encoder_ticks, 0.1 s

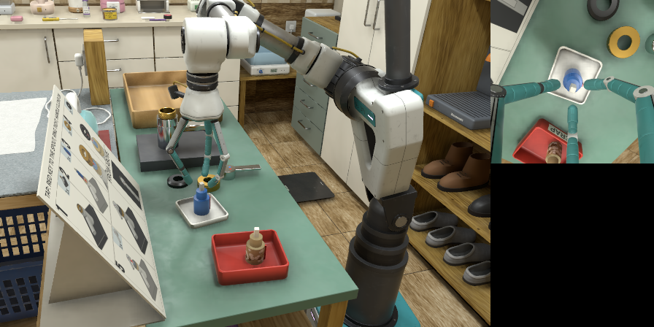R joints 130 15 -90 108 116 -89 -97, 514 87 92, 0 0 -100, -99 -17 0, 38, tips 0 -26 199, 22 13 199, -21 13 199. Torso joints 180. Base. Camera 597 908 585, -18 -86 -48, -98 18 5
3526,2218,1026,3273,3370,1033,940,38,0,-26,199,22,13,199,-21,13,199,180,0,0,2048

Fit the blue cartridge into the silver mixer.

3496,2222,1003,3296,3335,1060,899,38,0,-26,199,21,13,199,-21,13,199,182,0,0,2048
